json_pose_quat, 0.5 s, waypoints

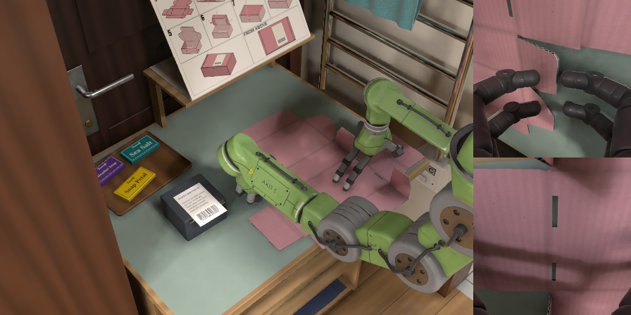R 525 -133 -4, 1 1 -100, 0 100 1, 126, tips 19 -100 127, 18 102 129, -18 102 129, -18 -103 128. L 640 127 21, 19 -45 -87, 4 89 -45, 18, tips 18 15 130, 18 -19 130, -18 -19 131, -18 19 131. Base. Camera -139 783 1140, 57 -42 -71, -62 -78 -4
{"right": {"position": [0.525, -0.133, -0.004], "rotation": [0.006, 0.002, 1.000, 0.003], "gripper": 0.126, "thumb": [0.019, -0.100, 0.127], "index": [0.018, 0.102, 0.129], "middle": [-0.018, 0.102, 0.129], "ring": [-0.018, -0.103, 0.128]}, "left": {"position": [0.640, 0.127, 0.021], "rotation": [0.098, -0.005, 0.967, -0.233], "gripper": 0.018, "thumb": [0.018, 0.015, 0.130], "index": [0.018, -0.019, 0.130], "middle": [-0.018, -0.019, 0.131], "ring": [-0.018, 0.019, 0.131]}, "base": [0.000, 0.000, 0.000]}

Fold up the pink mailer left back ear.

{"right": {"position": [0.521, -0.134, -0.015], "rotation": [0.000, 0.001, 1.000, 0.002], "thumb": [0.019, -0.099, 0.127], "index": [0.018, 0.102, 0.128], "middle": [-0.018, 0.102, 0.128], "ring": [-0.018, -0.097, 0.132]}, "left": {"position": [0.640, 0.106, 0.022], "rotation": [0.097, -0.012, 0.963, -0.253], "gripper": 0.022, "thumb": [0.018, 0.019, 0.131], "index": [0.018, -0.019, 0.131]}, "base": [0.000, 0.000, 0.001]}
